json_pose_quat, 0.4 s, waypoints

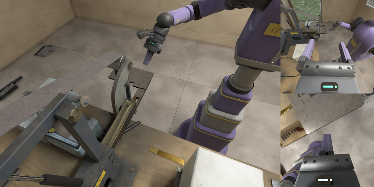R 199 -441 196, 57 -21 -79, -35 -94 0, 0. L 348 121 548, -16 -98 -15, -99 16 -4, 68. Camera 705 -243 649, -57 -26 -78, -39 92 -3
{"right": {"position": [0.199, -0.441, 0.196], "rotation": [0.057, 0.931, -0.170, 0.318], "gripper": 0.000}, "left": {"position": [0.348, 0.121, 0.548], "rotation": [0.488, 0.482, -0.586, 0.432], "gripper": 0.068}}

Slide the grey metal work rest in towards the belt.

{"right": {"position": [0.224, -0.442, 0.179], "rotation": [0.057, 0.931, -0.169, 0.320]}}
